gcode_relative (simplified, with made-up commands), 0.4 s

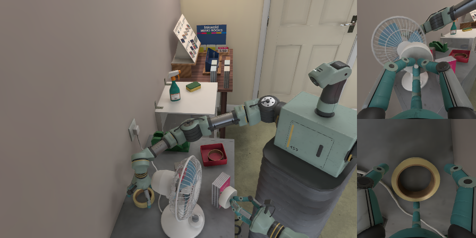R 617 -509 31, 12 -2 -99, -20 -98 0, 125, tips 0 -71 147, 61 35 147, -61 35 147. L 456 -75 272, 5 -100 0, -96 -5 26, 6, tips 0 10 146, 10 -5 146, -10 -6 146. Base. Camera 920 236 1107, -48 -62 -62, -75 66 -8

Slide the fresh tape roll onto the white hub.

T1 G91 G1 X-0.6 Y-0.8 Z-3.3 A-0.1 B0.1 C0.0 S124.6
T2 G91 G1 X-0.3 Y-0.1 Z0.1 A0.0 B0.0 C0.0 S0.0
